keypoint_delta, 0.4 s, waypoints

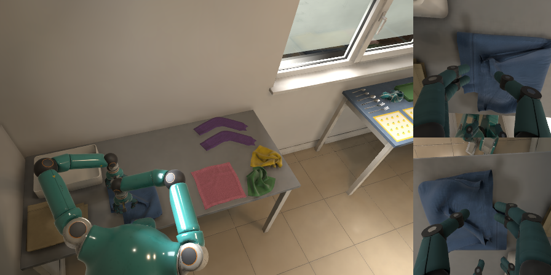R -333 1456 721, 1 100 0, -94 1 -34, 44, tips 0 -31 145, 12 30 146, -12 30 146. L -408 1457 868, -1 100 0, 94 1 34, 44, tips 0 31 146, 12 -30 147, -12 -30 147. Base. Camera 1567, 5 76 65, 100 -7 0

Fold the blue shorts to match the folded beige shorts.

R526512523472500490527499511t500516499i500485500m500485500 L500500500504500501496500498t500500500i500500500m500499500 B500500500
